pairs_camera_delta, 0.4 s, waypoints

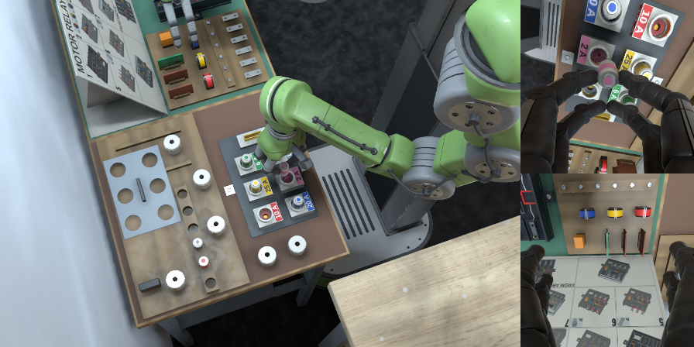R -185 -354 1276, -1 37 93, 33 88 -35, 126, tips 18 -74 147, 18 74 147, -18 74 147, -18 -74 147. L 40 -30 1243, -2 38 92, -82 52 -23, 17, tips 19 17 147, 18 -16 146, -18 -8 144, -18 7 144. Base. Camera 1261, 1 -37 -93

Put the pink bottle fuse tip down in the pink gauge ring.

R: position x=+0 y=+0 z=+0 | L: position x=+10 y=+11 z=+42 rotation rx=+0.2 ry=+0.6 rz=-0.2 grip=-15 thumb thumb_x=+0 thumb_y=-6 thumb_z=-2 index index_x=+0 index_y=+8 index_z=-3 middle middle_x=+0 middle_y=+0 middle_z=+0 ring ring_x=+0 ring_y=-1 ring_z=-1
